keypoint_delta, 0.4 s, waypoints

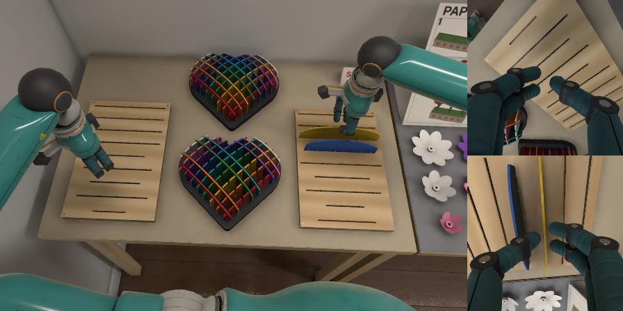R 266 728 468, 1 100 5, 4 -6 100, 9, tips 0 -14 145, 12 13 146, -12 12 146. L -272 677 336, 0 100 1, -68 -1 73, 10, tips 0 14 146, 12 -13 146, -12 -13 147. Base. Camera 819, 1 89 46, 100 -1 0

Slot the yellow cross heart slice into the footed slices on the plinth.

R502518498498500502498500502t500500500i500500500m500500500 L500500500497500503503500497t500500500i500500500m500500500 B500500500
